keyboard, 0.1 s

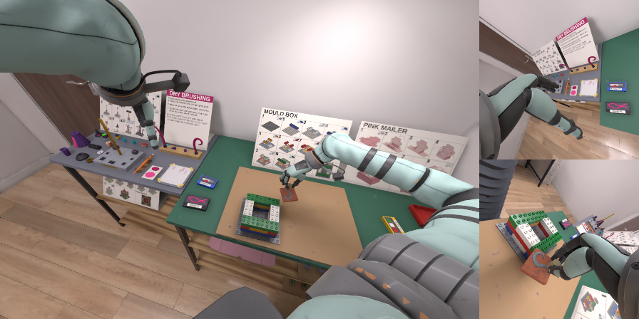R 211 460 375, 1 100 0, -100 1 -2, 9, tips 12 28 104, 18 49 105, 4 50 105. L -187 203 302, 0 100 0, 52 0 -86, 81, tips 13 10 103, 18 -89 104, 3 -90 105. Base. Camera 599, 3 67 74, 100 -5 0

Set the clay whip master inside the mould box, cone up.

R> a20 s10 e3 x9
